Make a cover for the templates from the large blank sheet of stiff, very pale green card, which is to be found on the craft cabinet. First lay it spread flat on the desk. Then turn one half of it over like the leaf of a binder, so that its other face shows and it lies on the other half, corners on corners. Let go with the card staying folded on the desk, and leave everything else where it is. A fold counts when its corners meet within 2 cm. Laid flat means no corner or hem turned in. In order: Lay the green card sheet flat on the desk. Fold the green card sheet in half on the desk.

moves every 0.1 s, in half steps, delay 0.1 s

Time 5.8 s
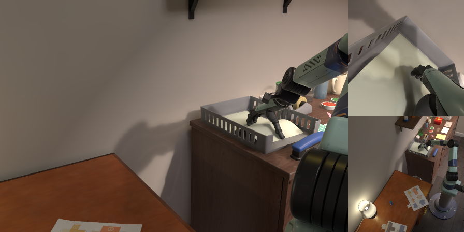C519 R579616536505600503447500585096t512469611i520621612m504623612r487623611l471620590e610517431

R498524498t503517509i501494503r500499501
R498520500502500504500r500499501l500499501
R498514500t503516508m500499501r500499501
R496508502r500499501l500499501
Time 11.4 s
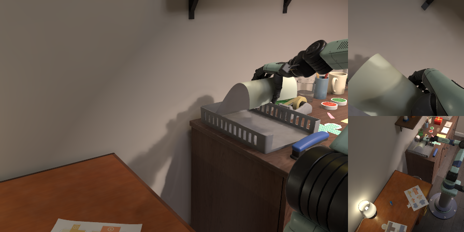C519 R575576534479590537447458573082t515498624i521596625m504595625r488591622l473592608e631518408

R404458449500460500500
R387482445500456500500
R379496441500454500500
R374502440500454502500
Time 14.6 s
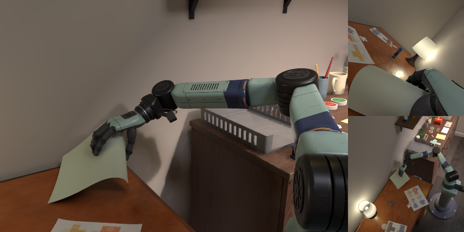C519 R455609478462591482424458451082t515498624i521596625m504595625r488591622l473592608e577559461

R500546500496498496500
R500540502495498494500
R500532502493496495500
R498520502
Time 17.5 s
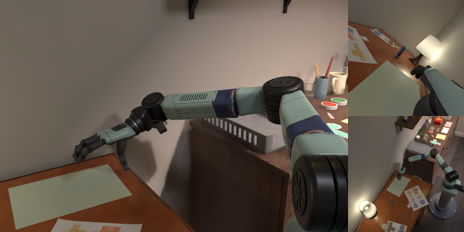C519 R448616474466591478424459450096t515471612i521623613m504624614r487624610l471619591e570564463

R504492504522500467500t500502502i500495504m500495504r500495504
R504494504522500467500t500505504m500490508r500495504l500495504
R506494503522500467500t500509506i500495504m500495504r500495503
R506494503522500467500t500509505i500494503m500494503r500494504l499496503
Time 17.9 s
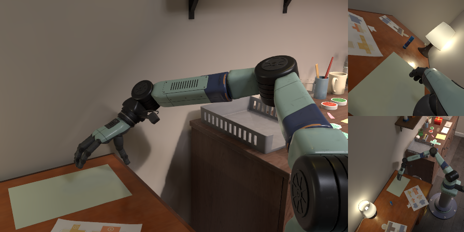C519 R449615475483598489418480447096t515475616i521618617m504617619r487618615l473610598e565551461

R506494503522500467500t500508504i500494504m500494503r500494503
R507494505521500469500i500494503r500495503
R504494504515500476500t501500500i500496503r500496502
Rt501500500
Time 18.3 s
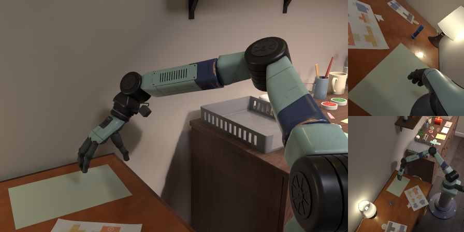C519 R451614476500600500416501445096t515484621i521611621m504611623r488612619l472606601e557540457

Rt500502500i500499500r500499501
Rt500507503i500497501m500498501
Rt500501500i500498500m500499500
Rt500503501i500497501m500499500
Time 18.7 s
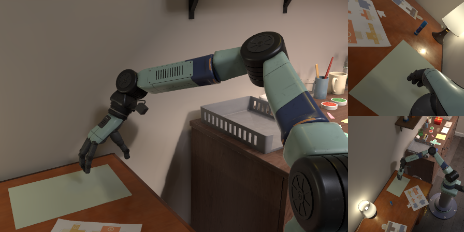C519 R451614476505600503416506446096t515487622i521608622m504609624r488610620l472606601e555536456

R500504500t500501501i500497502m500497502r500496502l500498501
R502512502502502500500i500499502
R506518501502504498500i500498501m500496501r500495501l500496502
R508524503502506496500t500503501i500495501m500495500r500495500
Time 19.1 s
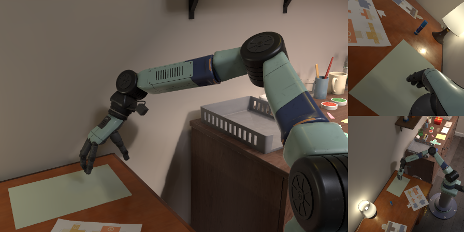C519 R451615476505600503416506446096t515487623i521606624m504607625r488607622l473601604e555537456

R508524503502506496500t500508502i500495501m500495500r500495500l499498501
R508528503502506496500m500494500r500495500
R508528501504504496500t500508501i501496499m500494500r500495500l499498501
R506528501m500495500r500495500
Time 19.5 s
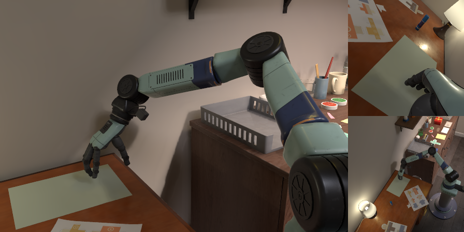C519 R453618476507600504414508449088t515495625i520596627m504600625r488600622l473596606e555537456

R502528502504504498500t500504499i500496498m500495500r500495500l500498501
R500530500t500503500i500500499m500495500r500495500
R498528498t499500500i500501500m500499500r500495500
R496524496t500505500i500497500m500498500r500497500
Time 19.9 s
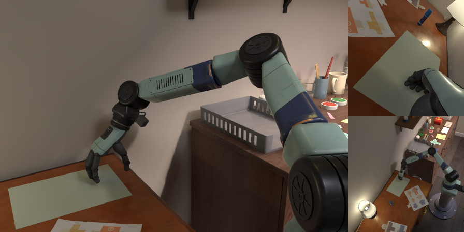C519 R454622477509599505414510450079t515500624i521593625m504594625r488595622l473594608e554537456

R496518498t499500500i500500499m500499500
R502514500t500504500i500498500m500498500r500496500l500496501
R511512507500500498500t499500500m500499501r499500500l500499500
R524512513t500501500r500501500l500501500
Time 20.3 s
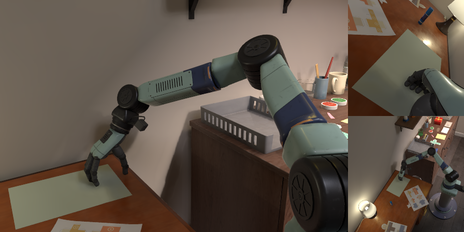C519 R453625476508600505414509451075t515502625i521592625m504592625r488590621l473591608e554538456

R537512520r500502500
R549512527i500498500m499497501e533508506
R556512530
R562512535i500497500m500495501
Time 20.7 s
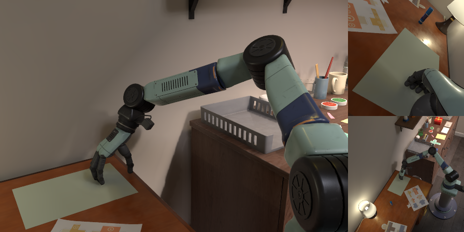C519 R457625479507600505413509451075t515503625i521592625m504594625r488592622l472594608e557539457

R564512535
R565512537m500494502
R565512537
R562512535m500493502
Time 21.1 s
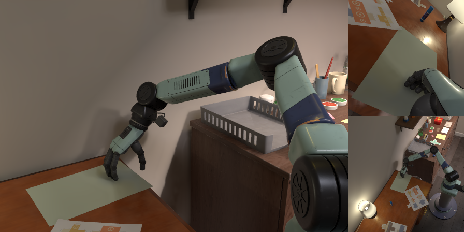C519 R466625484507600505413508451074t515503625i521591625m504594625r488592622l472593608e564540458

R560512533i501500500
R554512530i500501500m500492501
R543512523m500492501
hold
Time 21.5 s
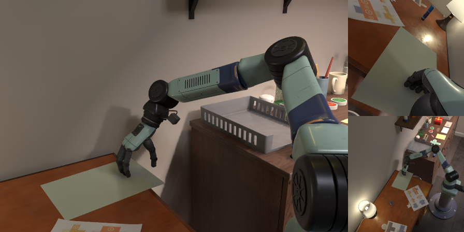C519 R474625489507600505413508451074t515503625i521590625m504593625r488592622l472593608e570540457

Rm501493501
Ri500501500
hold
hold
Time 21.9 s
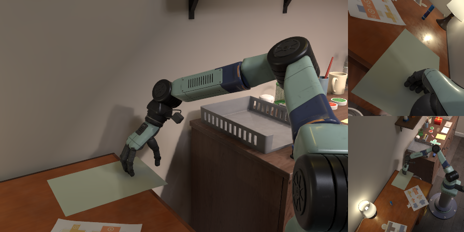C519 R476625490507600505413508451073t515503625i521591625m504591625r488592622l472593608e572540457

hold
hold
hold
Rm501496501e485486496
